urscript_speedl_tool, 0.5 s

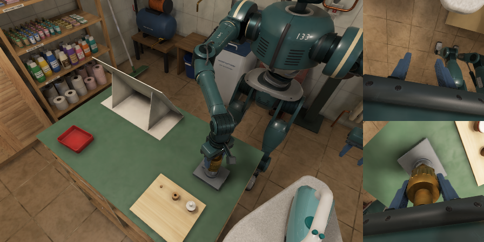R 128 699 425, 0 100 0, -84 0 -55, 55. L 634 674 426, 0 100 0, -79 0 61, 50. Base. Camera 805, 1 75 67, 100 -1 0

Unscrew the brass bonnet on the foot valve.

speedl(in_tool([0.000, -0.001, -0.001, -0.01, 0.01, -2.21]), a=5) # right
rq_move(151) # right
speedl(in_tool([0.000, 0.000, 0.000, 0.00, 0.00, 0.00]), a=5) # left
rq_move(138) # left
set_base([0.000, 0.000, 0.000])
